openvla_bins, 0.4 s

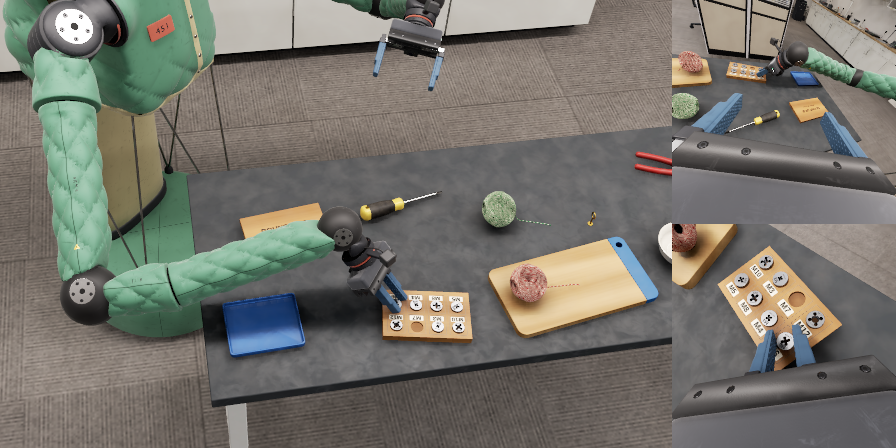R 125 158 1901, 57 71 42, -44 69 -58, 24. L 145 -312 1984, -26 92 -31, -97 -25 5, 110. Camera 1611, 5 -62 -78

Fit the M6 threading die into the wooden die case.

127 128 128 128 128 128 90 128 128 128 128 128 128 255
